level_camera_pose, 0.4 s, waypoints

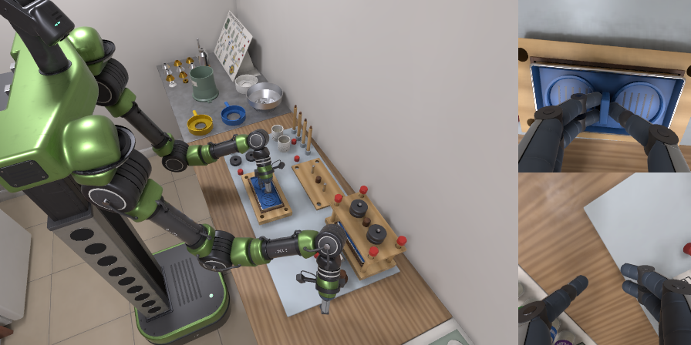R 157 954 316, 1 100 1, 9 -1 100, 40, tips 0 -29 146, 12 28 146, -12 29 147. L -12 1015 783, 0 100 3, 31 3 -95, 5, tips 0 11 145, 12 -11 146, -12 -11 146. Base. Camera 1085, -3 76 65, 100 4 0
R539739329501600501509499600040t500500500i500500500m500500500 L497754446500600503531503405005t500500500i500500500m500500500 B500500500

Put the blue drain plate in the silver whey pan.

R539738329501600501509499600040t500499499m500499500 L497751446499600503531504405014t500505500i500495500m500495500 B500501500
